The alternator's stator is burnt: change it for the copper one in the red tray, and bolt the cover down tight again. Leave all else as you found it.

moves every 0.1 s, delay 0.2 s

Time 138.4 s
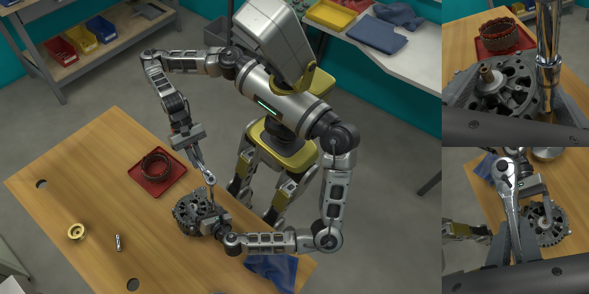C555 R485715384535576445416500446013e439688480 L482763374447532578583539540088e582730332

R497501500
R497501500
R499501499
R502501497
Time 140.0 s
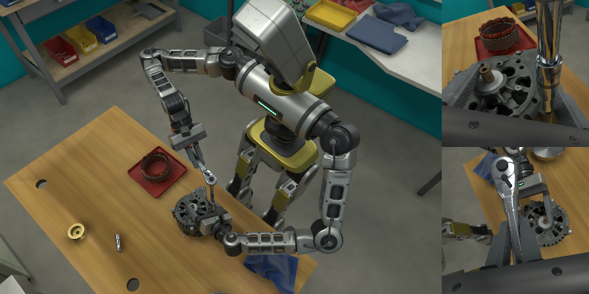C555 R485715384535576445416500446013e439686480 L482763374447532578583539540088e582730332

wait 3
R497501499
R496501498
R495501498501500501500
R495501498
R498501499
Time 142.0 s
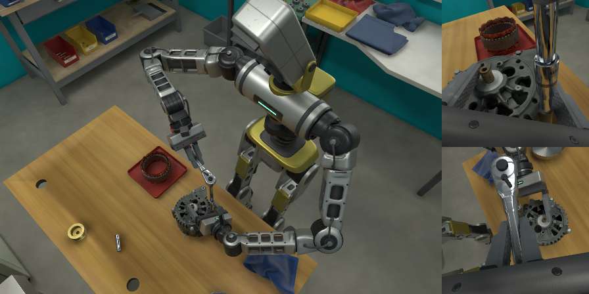C555 R484715385535576446416500446013e439687480 L482763374447532578583539540088e582731332

hold
R500500499
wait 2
R499501500
R498501500500499500500
R495501498500493500500
R492501494500485500500
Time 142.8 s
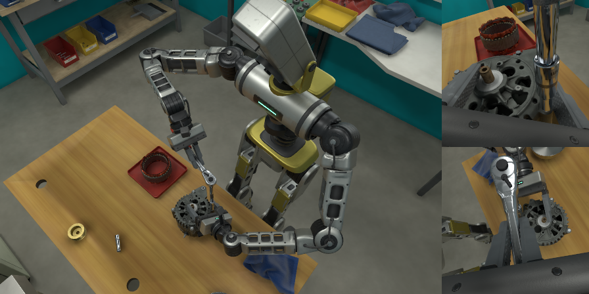C555 R484715384535577446416500446013e439686480 L482763374447532578583539540088e582730332

R490501492501482500500
R491500492500483500500
R495499496500489500500
R498499498499493501500
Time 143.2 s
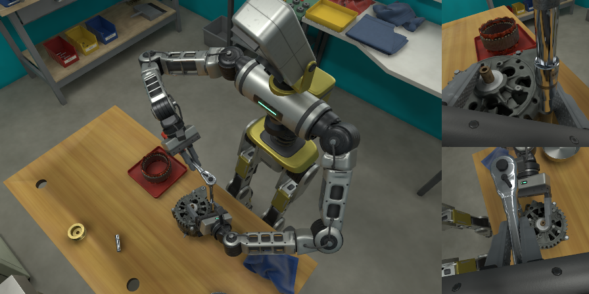C555 R481716382544576453427500432013e438688476 L482763374447532578583539540088e582731332

R499499498
hold
hold
hold
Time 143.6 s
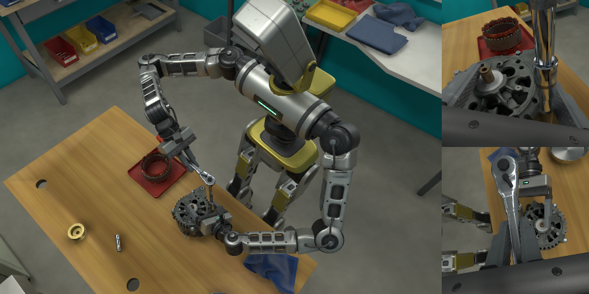C555 R480715382547577457432501427013e438688474 L482763373445532577582539543088e583731333

hold
R500499499499498500500
R503501501499504501500
R506502503499512501500
R509502505500517500500
R508501505500516499500
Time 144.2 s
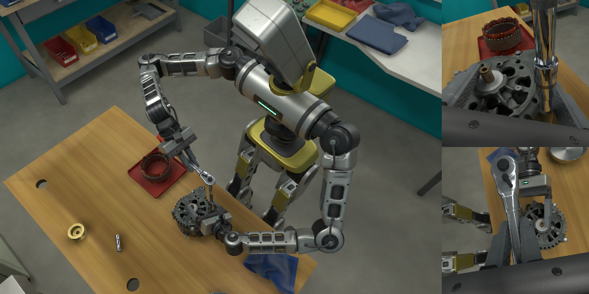C555 R481715382547577456431500428013e438688475 L482763373444532577582539543088e583731333

R503501501499505499500
R497501496500492499500
R495501495500486499500 L502510498494504503500
R497501498500484499500 L502510497494506503500
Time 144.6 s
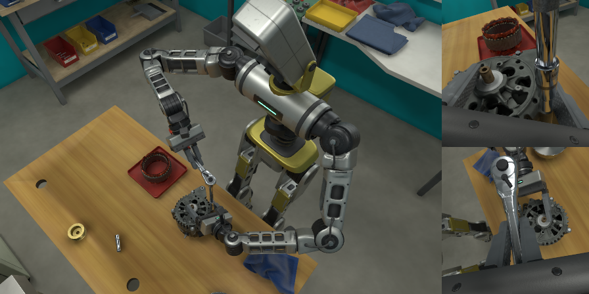C555 R484716384536577447417499444013e439687480 L482763373445532577582539543088e583731333

R499501500500483500500 L502510497494508503500
R499501500500479500500 L503510496494510503500
R497501498500477499500
R494501494501475499500e497501475
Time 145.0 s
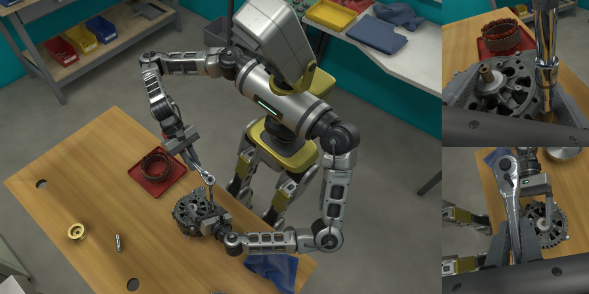C555 R482716383544577453427500431014e438688476 L482763374445531578582538542088e582731333

R493500491501475499500
R493500490501476499500
R493500488501478499500
R493500487501479498500 L502510497492506503500
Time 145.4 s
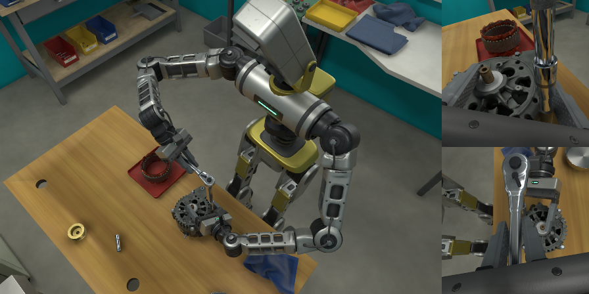C555 R480716382553577465446499416019e438689469 L482763374446530579582538542088e582731333

R495501487501480499500 L502510497492505503500
R497501488501481500500 L502510497492503503500
R497501488501482500500 L502510497493502503500
R498501487501483500500 L501510498493501503500
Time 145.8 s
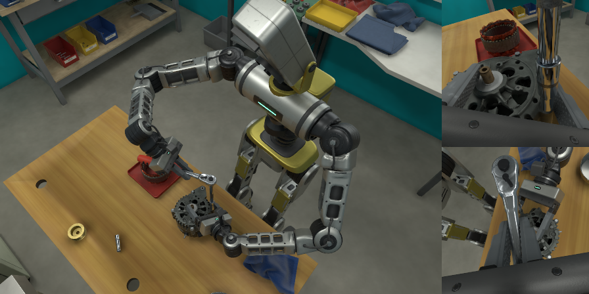C555 R477716375562576481472499404013e438689456 L482763373447530579583538541088e582731333

R499501488501484500500
R500501490501485500500 L501510498494500503500
R500501494500491500500
hold
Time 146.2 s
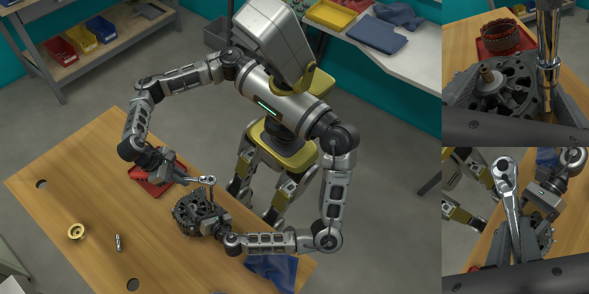C555 R476716370564576498496500400013e441688442 L482763373446531578583539541088e582731333

hold
hold
hold
hold
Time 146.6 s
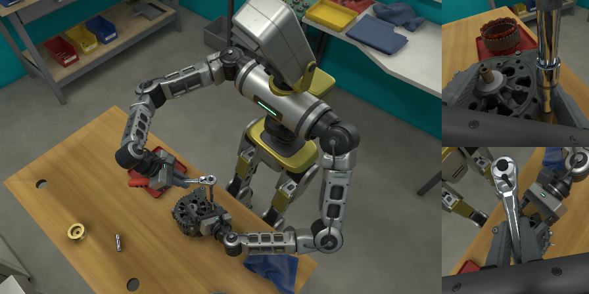C555 R476716369564576502504500400013e442688438 L482763373446532578582539541088e582731333

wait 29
R501500498501500497500 L501510499495500503519
R501500496501500495500 L501508498
R503499497501499492500 L500500498495499503500
R504498499500500492500 L499485500498497502500
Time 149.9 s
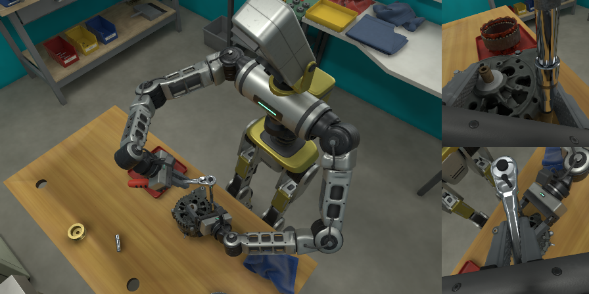C555 R476716369565576503504500400013e442688438 L482763373446532578582539541090e582731332

R503499500500500495500 L504472501504494500500
R503499500500501499500 L511466501509492499500
R503499503500505500500 L514465501513491498500
R502500507500511499500 L514467502515491498500
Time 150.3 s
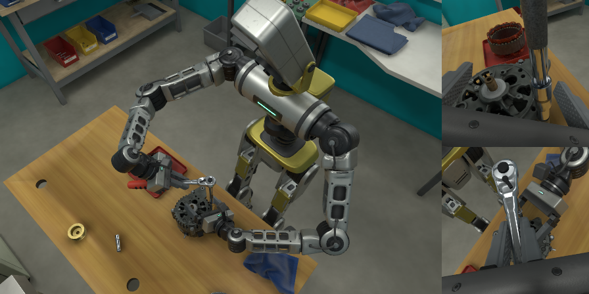C555 R476716368569572504505501400013e443689437 L483756373441530574579539547107e586730331

R501500508499513498500 L511468501516491498500
R502500508500513498500 L509468499517491498500
R503500507500513499500 L507468496517491498500e518494500
R503500507500513499500 L505467495516491498500
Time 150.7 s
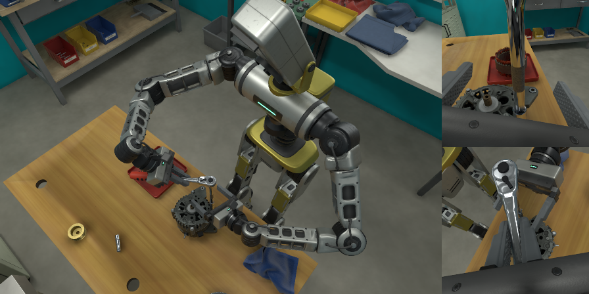C555 R476715370569572494491500400013e441690444 L488744374432518571573526563107e597728330

R503500507500513498500 L505465494515491498500
R503500507499513498500 L505463494513493499500
R505500507499513499500 L505469494508495499500
R505500507499513499500 L504478496504498500500
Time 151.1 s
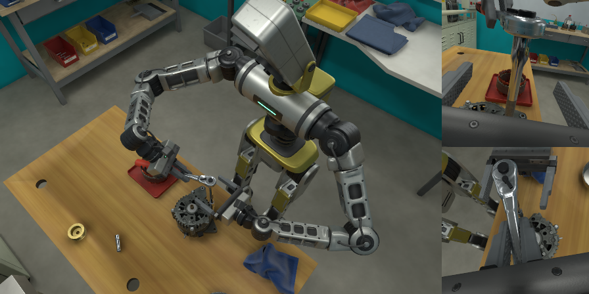C555 R477715374566572479469501405013e439691455 L491727371422503563563505578107e605724329

R505500506500513499500 L502488498
R505500506500513499500 L501496499501500500500
R505500506499513499500 L500500500
R506500506499513498500
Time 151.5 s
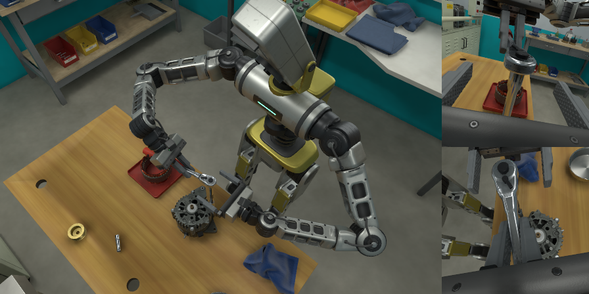C555 R478715377561573468453500412013e438691465 L492719370420500561561500580107e608721327

R506500505499513499500
R506500505499513499500
R506500504499513499500
R506500504499512499500
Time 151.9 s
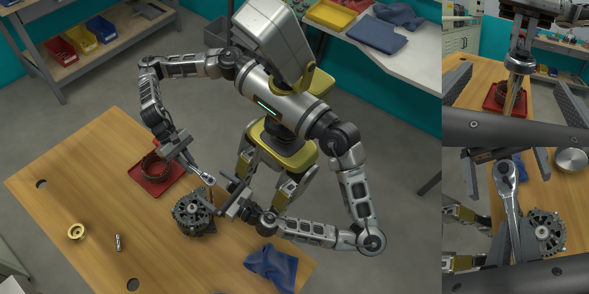C555 R480715381552572455434500425013e438690474 L492718370420500560560500580107e608721327

R505500501499507499500
R502500499
hold
hold
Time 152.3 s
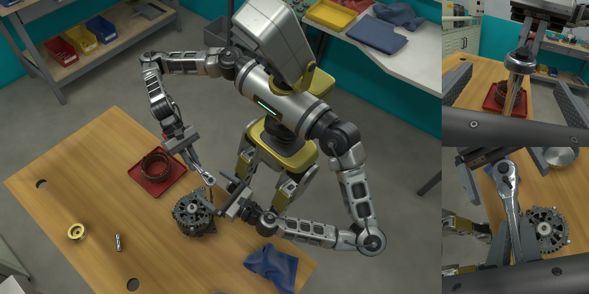C555 R482715382545572448424500435013e439689479 L492719370420500560560500580107e608721327

R501500499500500500500 L500500500500500500460
R501501499e499495501 L500500499500500500460
Re500497499 L500500499500500500460
R501501500 L500500499500500500460
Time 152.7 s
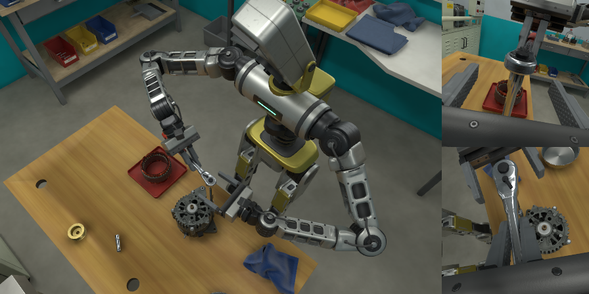C555 R482715382545573448424500435013e439689479 L492719370420500560560500580092e608721327

R503501504500497500500 L498500497500500500470
R505501508500495500500 L495499497
R505501507 L486499503
R506501505501495500500 L476500510
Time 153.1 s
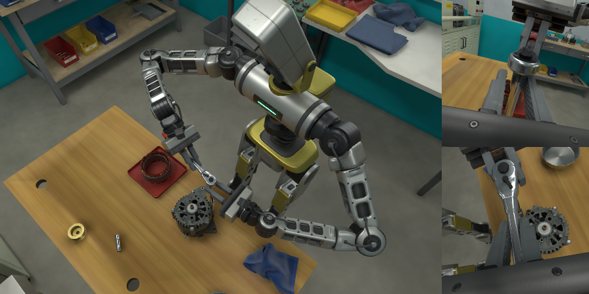C555 R482715383545572448425499434013e439688480 L492719370421500561561500579024e608721327

R506500504 L471501514
R505500502502495500500 L472501515
R501500495502499500500 L484500512
R496500488501504500500 L499498507
